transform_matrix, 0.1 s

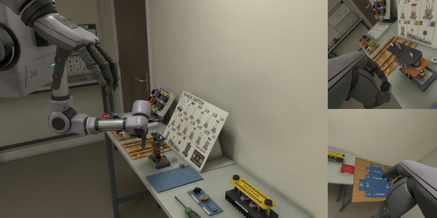R 325 -310 599, 0 0 -100, 100 0 0, 96, tips 15 -12 123, 26 105 124, 5 106 125, -16 106 122, -40 102 103. L 290 379 132, -3 -1 -100, 33 -94 0, 9, tips 14 -30 124, 22 -62 125, 5 -45 63, -12 -42 56, -28 -39 51. Base. Camera 554 -887 752, -12 94 -33, 99 11 -4
right matrix: 0.000 1.000 -0.001 0.325 1.000 0.000 0.001 -0.310 0.001 -0.001 -1.000 0.599; gripper: 0.096; thumb: 0.015 -0.012 0.123; index: 0.026 0.105 0.124; middle: 0.005 0.106 0.125; ring: -0.016 0.106 0.122; little: -0.040 0.102 0.103
left matrix: 0.945 0.327 -0.026 0.290 0.327 -0.945 -0.014 0.379 -0.029 0.005 -1.000 0.132; gripper: 0.009; thumb: 0.014 -0.030 0.124; index: 0.022 -0.062 0.125; middle: 0.005 -0.045 0.063; ring: -0.012 -0.042 0.056; little: -0.028 -0.039 0.051
base: 0.000 0.000 0.000

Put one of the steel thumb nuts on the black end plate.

right matrix: 0.000 1.000 0.000 0.325 1.000 0.000 0.000 -0.310 0.000 0.000 -1.000 0.599
left matrix: 0.987 0.158 -0.028 0.294 0.158 -0.987 -0.009 0.385 -0.029 0.005 -1.000 0.171; gripper: 0.000; thumb: 0.016 -0.040 0.122; index: 0.021 -0.053 0.122; ring: -0.011 -0.041 0.056; little: -0.027 -0.039 0.051
